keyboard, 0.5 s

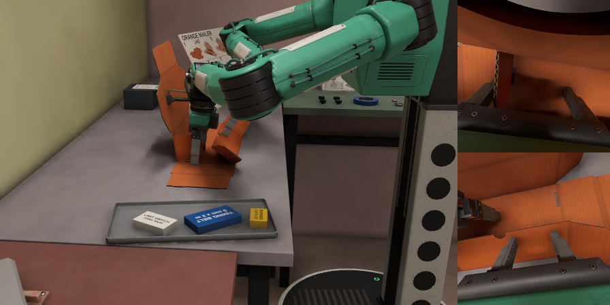R 1 417 1437, -49 87 4, 11 1 99, 59. L -77 449 1312, -9 100 1, 11 0 99, 108. Base. Camera 465, 0 32 95, 100 -1 0

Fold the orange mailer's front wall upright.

R> d61 r14 k1 l6 x23
